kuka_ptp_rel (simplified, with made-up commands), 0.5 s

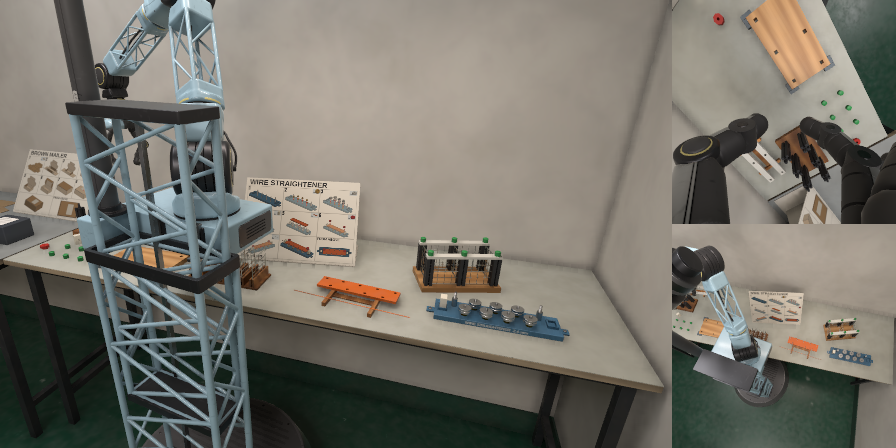R joints -35 30 41 103 -19 64 -67, 292 551 335, -7 -12 -99, -87 49 0, 36, tips 0 -31 175, 30 125 157, 0 29 178, -30 125 157. Torso joints 575. Base. Camera -694 -687 653, 85 38 -36, 41 -91 2

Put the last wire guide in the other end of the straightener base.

PTP_REL {A1 -7.88, A2 8.57, A3 2.04, A4 -11.88, A5 -7.46, A6 8.55, A7 -11.61}
GRIP(35.7)
